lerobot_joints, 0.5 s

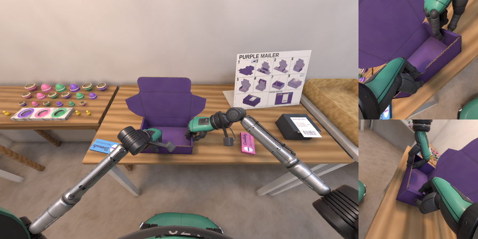R joints 32 33 -41 100 75 -64 -47, 444 -34 54, 3 17 -98, 15 97 17, 0, tips 16 41 121, 16 59 124, 6 45 63, -10 43 56, -22 42 51. L joints 8 32 -32 127 10 -81 35, 398 116 43, -5 2 -100, -99 15 5, 0, tips 16 -36 124, 21 -49 125, 5 -47 123, -12 -45 121, -28 -82 110. Torso joints 277. Base. Head 3 43. Camera 120 4 549, 66 4 -75, 5 -100 -1
{"right_j1.pos": 32.1, "right_j2.pos": 33.2, "right_j3.pos": -40.7, "right_j4.pos": 99.7, "right_j5.pos": 74.6, "right_j6.pos": -63.7, "right_j7.pos": -46.8, "right_grip.pos": 0, "right_thumb_x.pos": 15.6, "right_thumb_y.pos": 40.7, "right_thumb_z.pos": 121.2, "right_index_x.pos": 16.5, "right_index_y.pos": 58.5, "right_index_z.pos": 123.6, "right_middle_x.pos": 6.4, "right_middle_y.pos": 45.0, "right_middle_z.pos": 63.1, "right_ring_x.pos": -10.3, "right_ring_y.pos": 43.2, "right_ring_z.pos": 56.1, "right_little_x.pos": -22.0, "right_little_y.pos": 42.0, "right_little_z.pos": 51.0, "left_j1.pos": 7.9, "left_j2.pos": 31.7, "left_j3.pos": -32.0, "left_j4.pos": 127.0, "left_j5.pos": 9.8, "left_j6.pos": -81.2, "left_j7.pos": 35.0, "left_grip.pos": 0, "left_thumb_x.pos": 15.7, "left_thumb_y.pos": -36.4, "left_thumb_z.pos": 123.5, "left_index_x.pos": 21.0, "left_index_y.pos": -48.9, "left_index_z.pos": 125.0, "left_middle_x.pos": 4.6, "left_middle_y.pos": -47.4, "left_middle_z.pos": 123.4, "left_ring_x.pos": -11.9, "left_ring_y.pos": -45.1, "left_ring_z.pos": 121.0, "left_little_x.pos": -27.6, "left_little_y.pos": -82.2, "left_little_z.pos": 109.6, "t1.pos": 277.4, "forward.pos": 0.0, "left.pos": 0.0, "turn_left.pos": 0.0, "pan.pos": 3.1, "tilt.pos": 43.4}

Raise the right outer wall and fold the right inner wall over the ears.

{"right_j1.pos": 25.2, "right_j2.pos": 32.5, "right_j3.pos": -35.4, "right_j4.pos": 95.2, "right_j5.pos": 87.0, "right_j6.pos": -57.7, "right_j7.pos": -62.5, "right_grip.pos": 0, "right_thumb_x.pos": 17.9, "right_thumb_y.pos": 46.7, "right_thumb_z.pos": 119.7, "right_index_x.pos": 17.6, "right_index_y.pos": 50.5, "right_index_z.pos": 120.8, "right_middle_x.pos": 6.4, "right_middle_y.pos": 45.0, "right_middle_z.pos": 62.1, "right_ring_x.pos": -10.4, "right_ring_y.pos": 43.5, "right_ring_z.pos": 56.0, "right_little_x.pos": -21.5, "right_little_y.pos": 42.0, "right_little_z.pos": 50.9, "left_j1.pos": 7.9, "left_j2.pos": 31.7, "left_j3.pos": -32.2, "left_j4.pos": 126.3, "left_j5.pos": 9.8, "left_j6.pos": -80.6, "left_j7.pos": 34.9, "left_grip.pos": 0, "left_thumb_x.pos": 19.6, "left_thumb_y.pos": -68.6, "left_thumb_z.pos": 107.5, "left_index_x.pos": 18.0, "left_index_y.pos": -25.1, "left_index_z.pos": 111.1, "left_middle_x.pos": 4.6, "left_middle_y.pos": -42.6, "left_middle_z.pos": 120.9, "left_ring_x.pos": -11.7, "left_ring_y.pos": -44.2, "left_ring_z.pos": 120.6, "left_little_x.pos": -27.6, "left_little_y.pos": -82.2, "left_little_z.pos": 109.6, "t1.pos": 277.0, "forward.pos": -0.1, "left.pos": 0.0, "turn_left.pos": 0.0, "pan.pos": 3.1, "tilt.pos": 43.4}
